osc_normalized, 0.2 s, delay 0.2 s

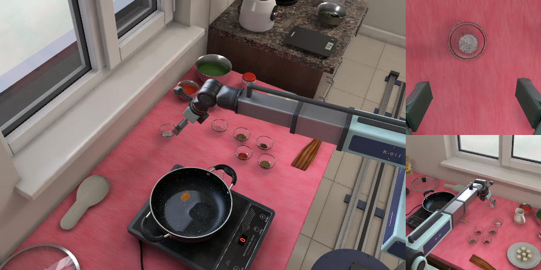R 879 34 96, 44 -2 -90, -8 -100 -2, 96. Camera 415 871 1095, 28 -61 -74, -88 -47 6

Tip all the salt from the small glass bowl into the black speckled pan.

[0.007, -0.001, -0.009, 0.000, 0.000, 0.000, -1.00]
